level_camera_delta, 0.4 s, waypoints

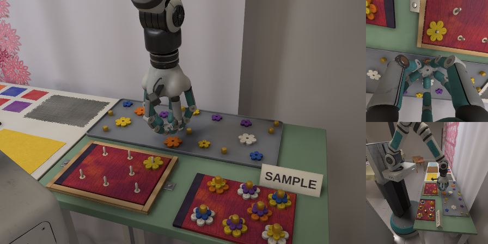R -45 414 655, 0 100 1, -43 -1 90, 30, tips 0 -22 145, 23 -8 146, 13 19 145, -14 19 146, -23 -8 145. Base. Camera 491, -2 53 85, 100 3 0

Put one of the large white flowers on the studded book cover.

R421510461499500500497t500500500i497502498m499499499r502497499l503501499 B500500500
